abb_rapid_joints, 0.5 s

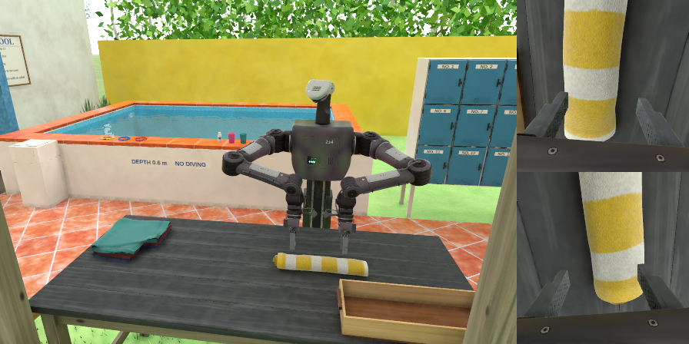R joints 80 37 -103 120 -73 -36 79, 415 -109 83, 34 0 -94, 94 0 34, 77. L joints 79 38 -103 120 -73 -37 79, 415 111 82, 35 0 -94, -94 0 -35, 77. Torso joints 765. Base. Camera 1750 -44 898, -93 -15 -34, -16 99 -1
T_ROB_R: MoveAbsJ [80.4,37.4,-103.3,119.7,-73.0,-36.1,79.5], vmax, fine, tool0;
T_ROB_R: g_MoveTo 76.9;
T_ROB_L: MoveAbsJ [79.5,38.1,-102.5,119.8,-73.2,-36.8,79.2], vmax, fine, tool0;
T_ROB_L: g_MoveTo 77.3;
Set_torso [764.9];
Set_base [0.0,0.0,0.0];

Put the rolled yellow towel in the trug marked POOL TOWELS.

T_ROB_R: MoveAbsJ [86.7,34.2,-105.3,109.1,-72.2,-15.8,73.6], vmax, fine, tool0;
T_ROB_R: g_MoveTo 102.9;
T_ROB_L: MoveAbsJ [86.3,34.3,-105.0,109.2,-72.6,-16.4,73.9], vmax, fine, tool0;
T_ROB_L: g_MoveTo 102.3;
